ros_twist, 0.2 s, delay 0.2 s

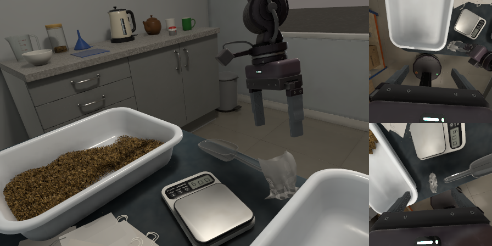R 482 -202 157, 11 23 -97, -43 -87 -26, 106. L 443 -24 357, 0 0 -100, 0 -100 0, 110. Camera 912 11 401, -60 -67 -44, -71 70 -9

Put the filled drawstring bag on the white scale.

right_twist: {linear: {x: 0.000, y: -0.001, z: -0.075}, angular: {x: 0.01, y: 0.02, z: 0.00}}
right_gripper: {position: 0.062}
left_twist: {linear: {x: 0.000, y: 0.000, z: 0.000}, angular: {x: 0.00, y: 0.00, z: 0.00}}
left_gripper: {position: 0.110}
